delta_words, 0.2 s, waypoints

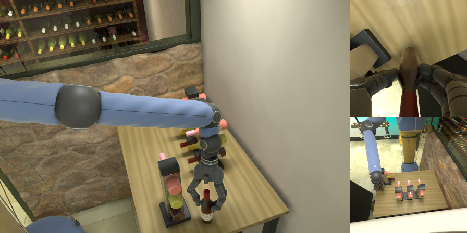R 50 902 609, -9 96 -28, 96 0 -29, 39, tips 0 -31 176, 15 30 178, -15 30 178. Base. Camera 1010, -5 61 79, 100 8 0

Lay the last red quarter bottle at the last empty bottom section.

R up 4 ccw 1 close 15t500520493i500485496m500484495 B500500500
